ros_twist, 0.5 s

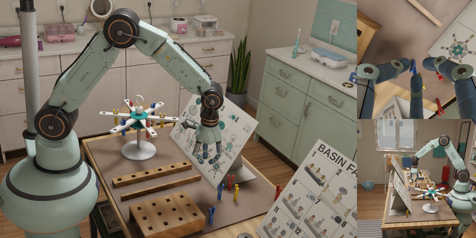R 454 -211 162, 3 3 -100, 99 11 4, 21, tips 0 -18 146, 16 9 147, -16 9 147. Base. Camera -153 -1123 910, 41 77 -48, 90 -44 6

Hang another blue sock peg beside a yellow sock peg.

twist: {linear: {x: 0.056, y: -0.099, z: -0.073}, angular: {x: -0.02, y: 0.07, z: -0.59}}
gripper: {position: 0.021}
thumb: {thumb_x: 0.000, thumb_y: 0.000, thumb_z: 0.000}
index: {index_x: 0.000, index_y: 0.000, index_z: 0.000}
middle: {middle_x: 0.000, middle_y: 0.000, middle_z: 0.000}
cmd_vel: {linear: {x: 0.000, y: 0.000}, angular: {z: 0.000}}
